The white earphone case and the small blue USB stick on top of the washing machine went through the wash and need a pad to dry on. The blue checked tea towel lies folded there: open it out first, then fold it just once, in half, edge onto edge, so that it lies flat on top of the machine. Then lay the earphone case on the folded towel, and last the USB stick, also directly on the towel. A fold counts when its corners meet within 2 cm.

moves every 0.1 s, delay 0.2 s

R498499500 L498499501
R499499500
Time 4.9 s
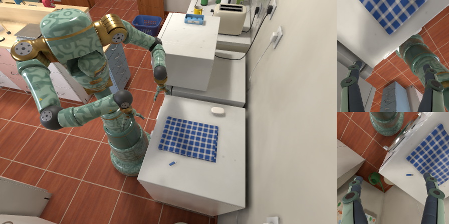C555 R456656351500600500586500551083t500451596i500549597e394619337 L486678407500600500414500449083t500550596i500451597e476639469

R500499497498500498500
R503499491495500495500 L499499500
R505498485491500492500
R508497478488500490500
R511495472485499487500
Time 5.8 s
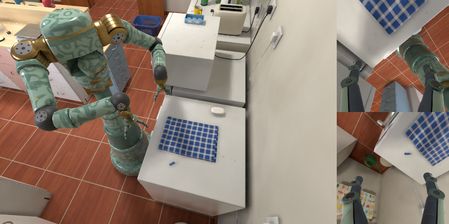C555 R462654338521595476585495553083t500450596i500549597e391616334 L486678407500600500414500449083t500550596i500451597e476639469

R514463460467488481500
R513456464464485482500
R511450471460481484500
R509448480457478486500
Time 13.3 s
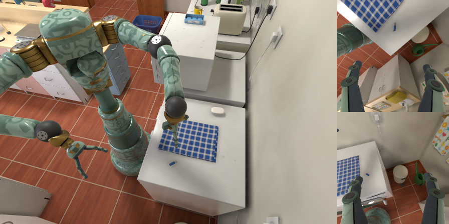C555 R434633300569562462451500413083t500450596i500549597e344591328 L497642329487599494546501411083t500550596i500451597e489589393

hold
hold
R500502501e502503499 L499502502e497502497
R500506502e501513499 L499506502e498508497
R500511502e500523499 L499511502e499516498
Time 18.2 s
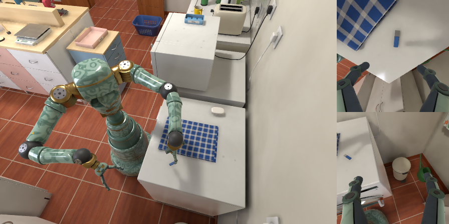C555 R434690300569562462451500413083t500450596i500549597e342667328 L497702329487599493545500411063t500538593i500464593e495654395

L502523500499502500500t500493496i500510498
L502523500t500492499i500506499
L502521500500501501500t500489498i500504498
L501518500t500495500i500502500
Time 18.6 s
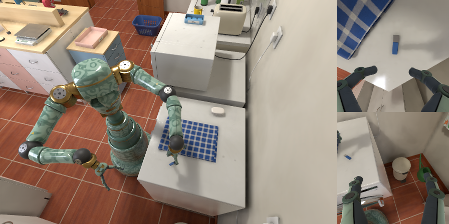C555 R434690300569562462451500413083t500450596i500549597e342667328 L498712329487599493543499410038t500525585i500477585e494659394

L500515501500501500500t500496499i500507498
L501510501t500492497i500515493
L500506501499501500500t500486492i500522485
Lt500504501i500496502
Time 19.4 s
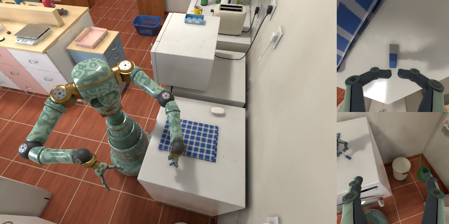C555 R434690300569562462451500413083t500450596i500549597e342667328 L499722328486599493541499409014t500514583i500490582e491664392

hold
L500499502
hold
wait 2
L499501501
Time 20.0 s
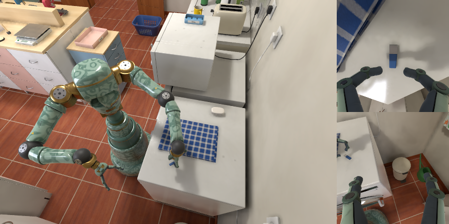C555 R434690300569562462451500413083t500450596i500549597e342667328 L499722328486599493541499409026t500519585i500482585e491664392

L499504501
L499509501
L500512502
L500510502
L500506502
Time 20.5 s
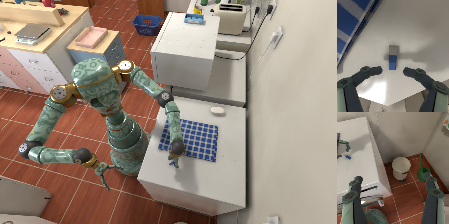C555 R434690300569562462451500413083t500450596i500549597e342667328 L499724328486599493541499409026t500519585i500482585e490665391

L499503502
hold
hold
hold
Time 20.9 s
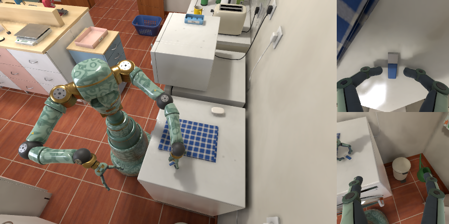C555 R434690300569562462451500413083t500450596i500549597e342667328 L499727328486599493541499409026t500519585i500482585e489667390

Lt500499500i500501500
L499499501
L499500501
hold
L500500502
hold
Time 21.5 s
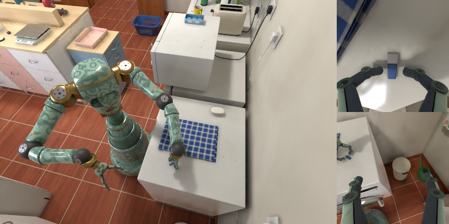C555 R434690300569562462451500413083t500450596i500549597e342667328 L499728328486599493541499409024t500518585i500483585e489667390

Lt500496500i500505500
L499499502
Lt500496500i500505500
Lt500497500i500505500
Lt500497500i500505500
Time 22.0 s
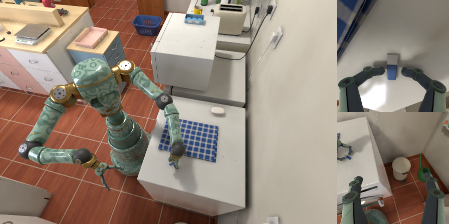C555 R434690300569562462451500413083t500450596i500549597e342667328 L499728328486599493541499409019t500515585i500486585e489667390

Li500505500
Lt500497500i500505500
Lt500500499i500501499
R500499501 Lt500498498i500504497
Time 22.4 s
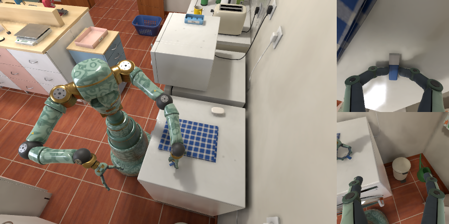C555 R434690300569562462451500413083t500450596i500549597e342667328 L499728328486599493541499409010t500512585i500491585e489667390

Lt500497497i500506496
Lt500496498
hold
L499500502
hold
Li500506497
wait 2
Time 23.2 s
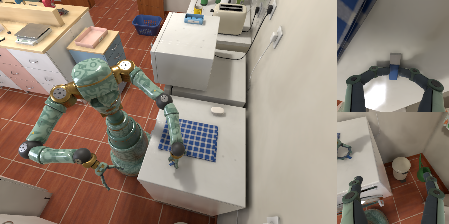C555 R434690300569562462451500413083t500450596i500549597e342667328 L499728328486599493541499409009t500512584i500492584e489667390

L499498502
L499496502
L500490503
L502485506
L506480514500501500500
L510478521500502500500
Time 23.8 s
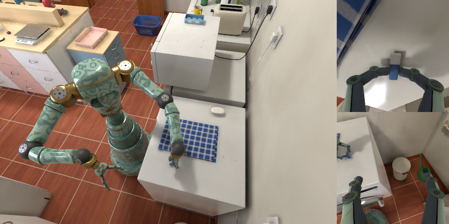C555 R434690300569562462451500413083t500450596i500549597e342667328 L499725328486599493541499409009t500512584i500492584e490666391

L516480531500505500500
L521485538500507500500
L525492544500509500500
L526497547501510500500
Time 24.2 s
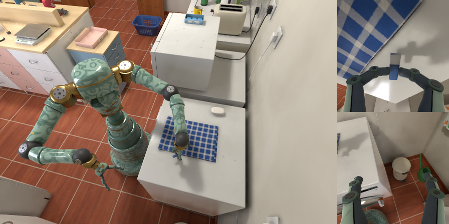C555 R434690300569562462451500413083t500450596i500549597e342667328 L505717338486599494536499407009t500512584i500492584e497662400

L526499549501511500500
L527500549500511500500
R499499501 L527500548500510500500
L526500548500510500500
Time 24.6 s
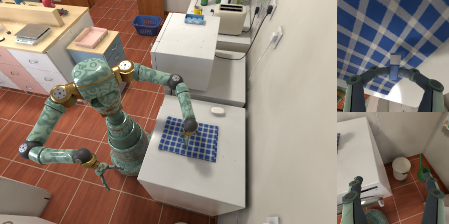C555 R434690300569562462451500413083t500450596i500549597e342667328 L516716358485599497522500402009t500512584i500492584e504660417

L526499548500511500500
L527499548500511500500
L527500548500511500500
L526500548500511500500
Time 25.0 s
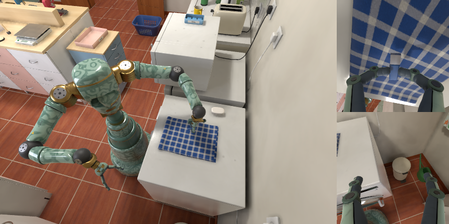C555 R434690300569562462451500413083t500450596i500549597e342667328 L528716378484599499506500400009t500512584i500492584e506659432

L526499547500510499500
L526499547501510499500
L526500546501511500500
L524502544500510500500
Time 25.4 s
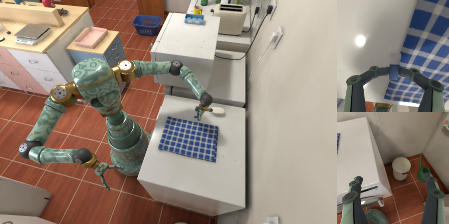C555 R435690300569562462451500413083t500450596i500549597e342667328 L540717398485599501491500400009t500512584i500492584e505658443

L520505537500508500500
L515508528500506500500
L509512518500504499500
L504515511
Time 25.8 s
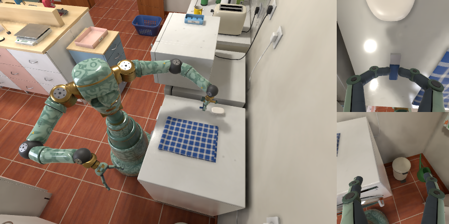C555 R435690301569562462451500413083t500450596i500549597e342667328 L550719416485599504478500402009t500512584i500492584e504658446

L502515506
L501514504
L500510503
L499506502
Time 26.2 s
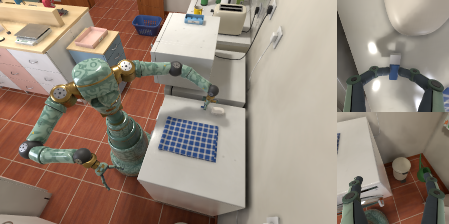C555 R435690300569562462451500413083t500450596i500549597e342667328 L552725420485599504476501403009t500512584i500492584e504661444

hold
hold
hold
hold
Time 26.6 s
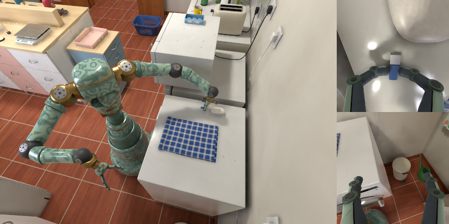C555 R435690300569562462451500413083t500450596i500549597e342667328 L552728420485599504476501403009t500512584i500492584e504663443

hold
L498498499
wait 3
Lt500498499i500503498
Lt500501500i500501500
Lt500502500i500498500
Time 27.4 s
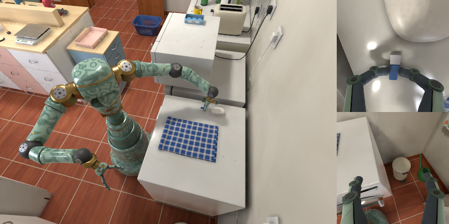C555 R435690300569562462451500413083t500450596i500549597e342667328 L552727420485599504476501403009t500512584i500492584e504663443

Lt500505500i500495500
Lt500506500i500491500
Lt500504500
hold
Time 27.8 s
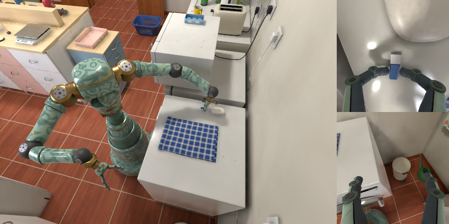C555 R435690300569562462451500413083t500450596i500549597e342667328 L552727420485599504476501403015t500515584i500489584e504663443

hold
hold
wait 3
L498496500
L498492500
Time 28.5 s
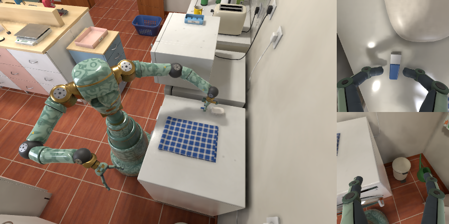C555 R435690300569562462451500413083t500450596i500549597e342667328 L552727420485599504476501403024t500518584i500483584e504663443

L498485498
L498479495
L497475489
L496475485
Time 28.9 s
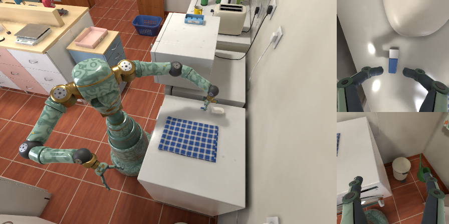C555 R435690300569562462451500413083t500450596i500549597e342667328 L552723419485599504476501403024t500518584i500483584e504661444

L496479486
L497485490
L498492495
hold
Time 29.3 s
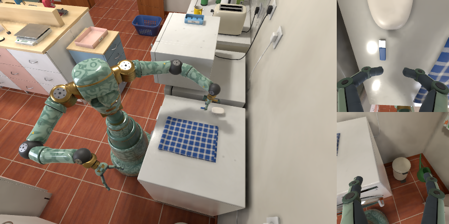C555 R435690300569562462451500413083t500450596i500549597e342667328 L551714414486599504476501403024t500518584i500483584e505658445

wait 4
Lt500503504i500496504
Lt500512511i500486511
Lt500523512i500475512
Lt500525508i500473508
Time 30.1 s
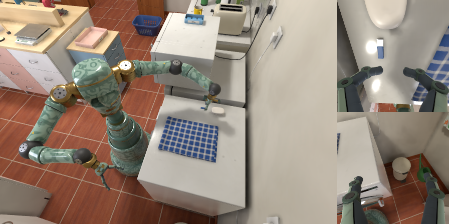C555 R435690300569562462451500413083t500450596i500549597e342667328 L551713413485599504476501403028t500520587i500481587e505658444

Lt500520502i500480502
hold
hold
hold
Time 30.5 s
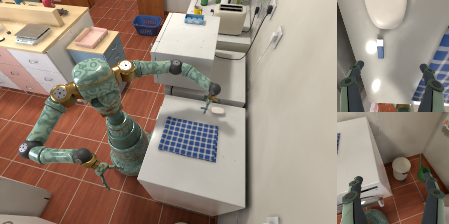C555 R435690300569562462451500413083t500450596i500549597e342667328 L551713413485599504476501403083t500547597i500452597e505658444

L498498496499500499500t500497500i500505500
L497498491499501497500t500495500
L496498483498502495500i500505500e501496496
L495498476498502492500t500496500i500505500
L494497467497502489500t500497500i500505500
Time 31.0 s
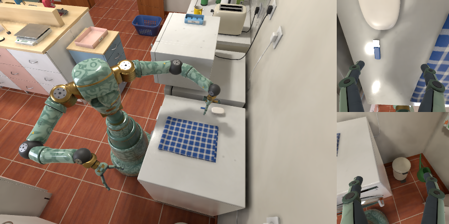C555 R435690300569562462451500413083t500450596i500549597e342667328 L551713410488599503475500403080t500546597i500455597e505658444

L493497461496502487500t500497500i500505500
L493497457496503486500t500497500i500505500
L493497456496503486500t500497500i500505500
L492498457495503486500t500497500i500505500
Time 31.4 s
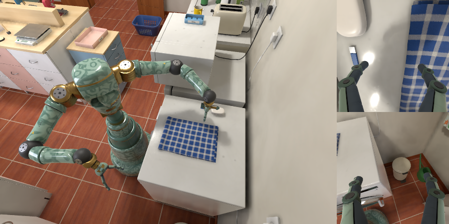C555 R435690300569562462451500413083t500450596i500549597e342667328 L549712395505600499472500404070t500542597i500461597e505656442

L492499459495503487500i500505500
L493501461496503487500t500503500i500505500
L493503463496503488500i500505500
L492505466495503489500i500505500
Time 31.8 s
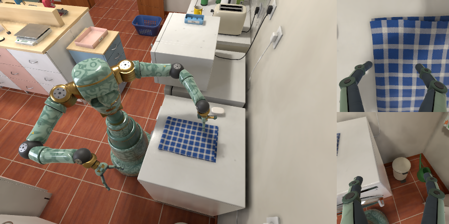C555 R435690300569562462451500413083t500450596i500549597e342667328 L547712377524597492468500405061t500538597i500466597e506657436

L492506468495504489500i500505500
L493507468496504489500i500505500
L493507468496503489500i500505500
L493507469496503490500i500505500e495504474
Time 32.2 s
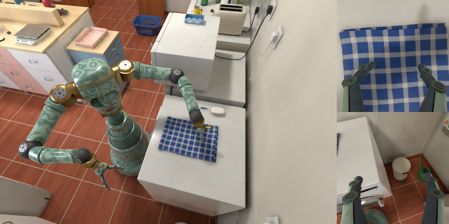C555 R434690300569562462451500413083t500450596i500549597e342667328 L545715362539591484463500407059t500542597i500472597e505659427

L493506471496503490500i500505500
L494504475496503491500i500505500
L495504480497502493500i500505500
L496503486498502495500i500505500
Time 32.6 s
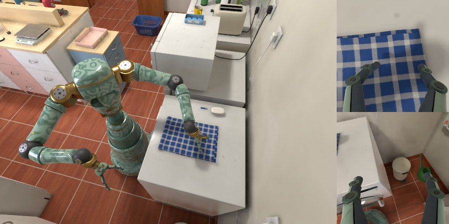C555 R434690300569562462451500413083t500450596i500549597e342667328 L542718348551583477458500409054t500542597i500477597e504661417

L497502492498501497500i500505500
L498500497i500505500
Li500505500
Li500505500
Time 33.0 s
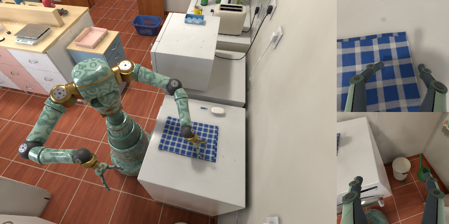C555 R434690300569562462451500413083t500450596i500549597e342667328 L541719343556579473456500410048t500542597i500483597e502663412

Li500505500
Li500505500
Li500505500
L500499502i500505500
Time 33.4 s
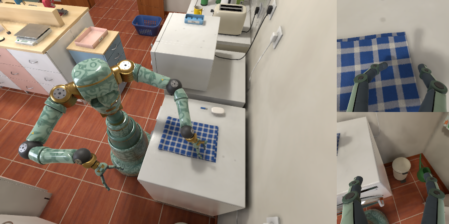C555 R434690300569562462451500413083t500450596i500549597e342667328 L541719342556579473457500410043t500542597i500488597e502663412

Li500506500
L500499502i500506500
Lt500498500
Lt500480499i500515491
